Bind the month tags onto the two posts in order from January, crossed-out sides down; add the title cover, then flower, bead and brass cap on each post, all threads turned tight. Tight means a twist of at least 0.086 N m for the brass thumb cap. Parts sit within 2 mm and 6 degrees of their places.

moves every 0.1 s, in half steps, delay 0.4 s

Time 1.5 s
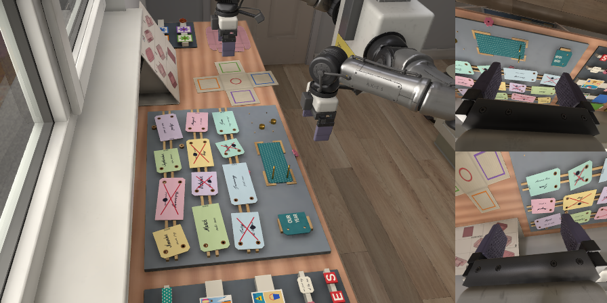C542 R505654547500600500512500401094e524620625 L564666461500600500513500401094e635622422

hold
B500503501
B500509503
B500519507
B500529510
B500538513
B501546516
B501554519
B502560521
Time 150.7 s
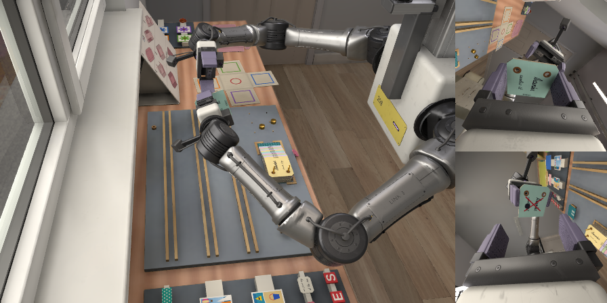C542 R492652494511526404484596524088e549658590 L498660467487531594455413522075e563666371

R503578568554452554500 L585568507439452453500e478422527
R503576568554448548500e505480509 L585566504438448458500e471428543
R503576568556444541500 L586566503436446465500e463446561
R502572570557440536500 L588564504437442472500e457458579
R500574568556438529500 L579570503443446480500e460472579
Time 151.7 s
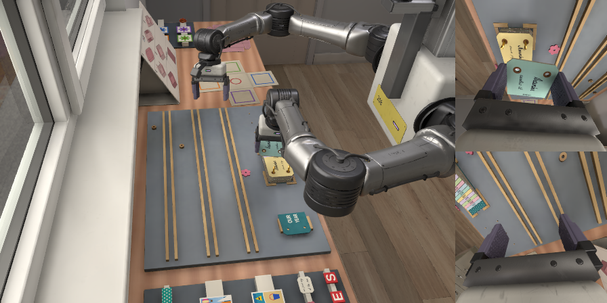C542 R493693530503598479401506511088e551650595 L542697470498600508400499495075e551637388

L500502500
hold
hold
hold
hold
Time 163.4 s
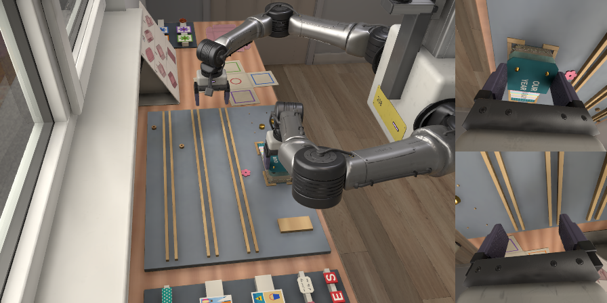C542 R494700537500600500401500488088e551650595 L547709471500600500401500488075e549643391

L500508500
L500510500
L500510500
L500510500
L500508500
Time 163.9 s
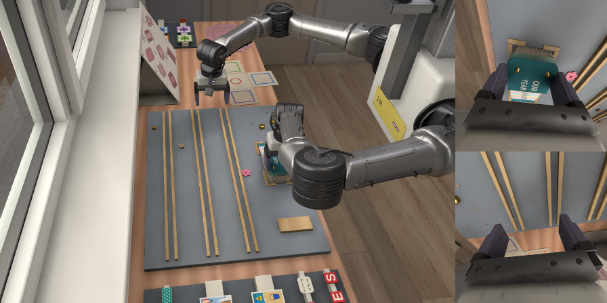C542 R494700537500600500401500488088e551650595 L547711471500600500401500488075e549643392

hold
hold
L500500500
hold
L500500500500500500513
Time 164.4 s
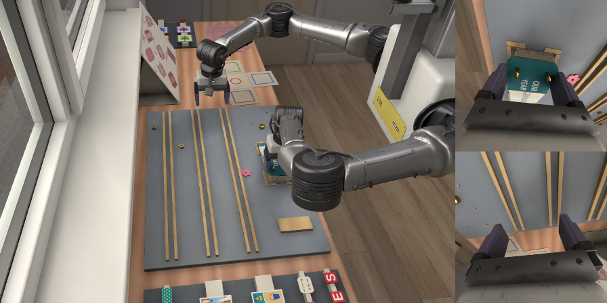C542 R494700537500600500401500488088e551650595 L547713471500600500401500488075e549645392

hold
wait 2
L500496500
L497470500500508500500
L490446501500520500500
L471450503500550500500
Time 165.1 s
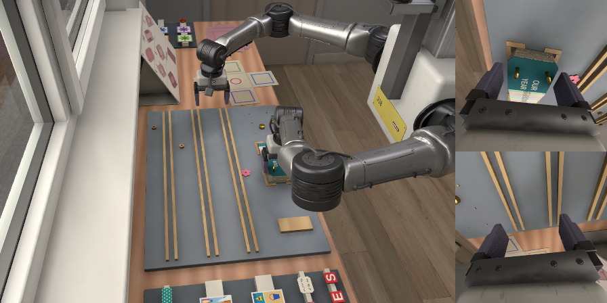C542 R494700537500600500401500488088e551650595 L547713471500600500401500488088e549645392

L454472505500580500500
L447490509500598500500e496492511
L447496509500600500500e495498515
L446500507500600500500e495500515
L447500506500600500500
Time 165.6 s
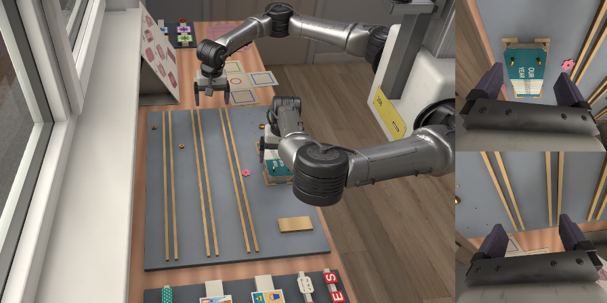C542 R493700537500600500401500488088e551650595 L542704471500600500402500522088e549640392

L453500506500594500500
L458500507501582502500
L467502504500562503500
L477500501500542503500
L490500501500520500500
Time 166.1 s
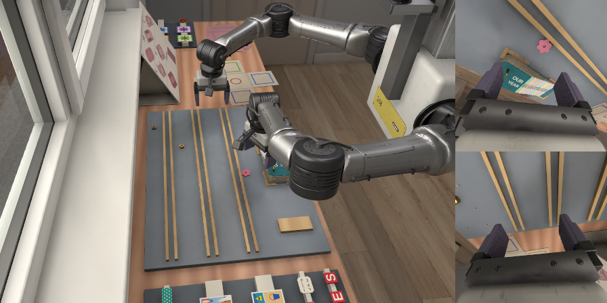C542 R494700537500600500401500488088e551651595 L528703473501600500456500590088e548640396

L497500500500506500500
hold
hold
L500520500500500500460
L502538499500500500460e498512504
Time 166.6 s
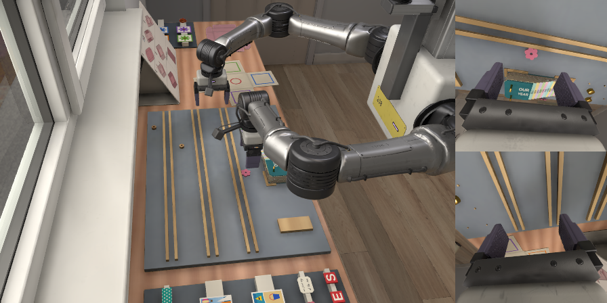C542 R494700537500600500401500488088e551650595 L523703474500600500487500599088e547642397

L502538499500500500460e498512504
L500522500e498510504
L500516500500500500460
L500516500500500500468
L500516500
L500514500
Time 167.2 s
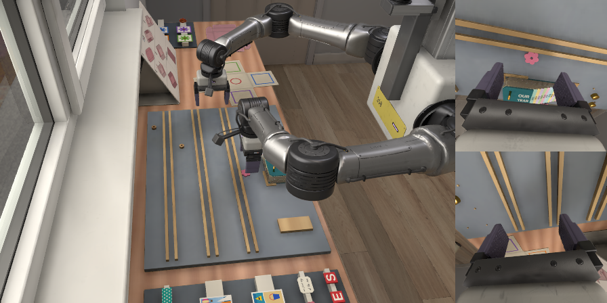C542 R494700537500600500401500488088e551650595 L523710474500600500487500599078e547644398

L500514500
L500516500
L500516500
L500514500
L500514500
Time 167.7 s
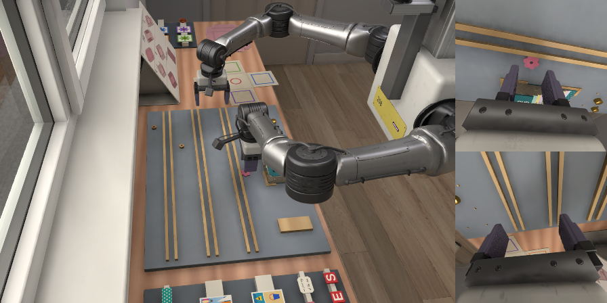C542 R494700537500600500401500488088e551650595 L523714474500600500487500599041e547647398

L500516500
L500516500
L500516500
L500514500
L500514500
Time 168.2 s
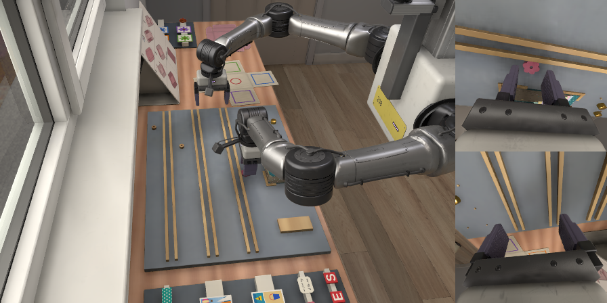C542 R494700537500600500401500488088e551650595 L523718474500600500488500599041e547650399

hold
L500504500
hold
hold
L500500500500500500478
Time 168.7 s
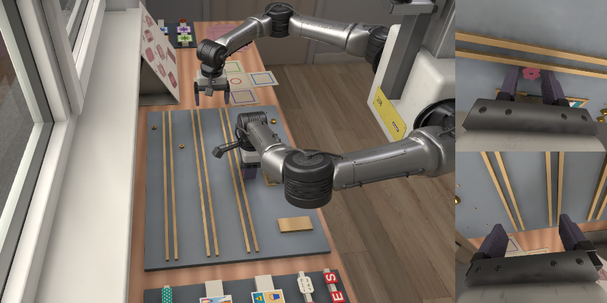C542 R494700537500600500401500488088e551650595 L523721474500600500487500599041e547652399

hold
hold
hold
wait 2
L500484500
L500456500
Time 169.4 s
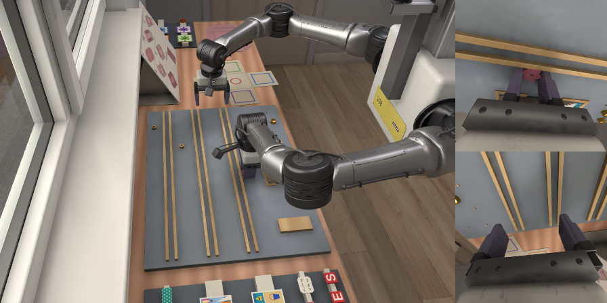C542 R494700537500600500401500488088e551650595 L523722474500600500487500599027e547652399

L503430497500490500500
L510416497500470500500e505444485
L520430493500446500500
L530456492499424498500
L536482490500410497500
